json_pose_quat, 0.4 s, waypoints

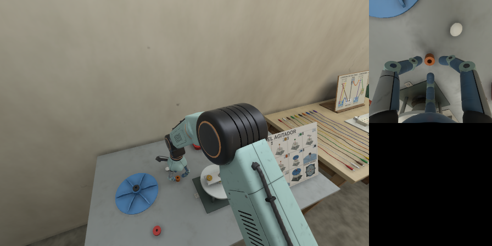R 493 183 46, 1 0 -100, 73 -69 1, 40, tips 0 -28 147, 24 14 146, -24 14 147. Base. Camera 58 200 721, 79 -9 -61, -12 -99 0
{"arm": {"position": [0.493, 0.183, 0.046], "rotation": [0.004, 0.918, 0.396, 0.005], "gripper": 0.040, "thumb": [0.000, -0.028, 0.147], "index": [0.024, 0.014, 0.146], "middle": [-0.024, 0.014, 0.147]}, "base": [0.000, 0.000, 0.000]}

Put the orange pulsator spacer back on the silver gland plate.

{"arm": {"position": [0.493, 0.184, 0.018], "rotation": [0.004, 0.918, 0.396, 0.004], "index": [0.025, 0.014, 0.146], "middle": [-0.024, 0.014, 0.146]}}
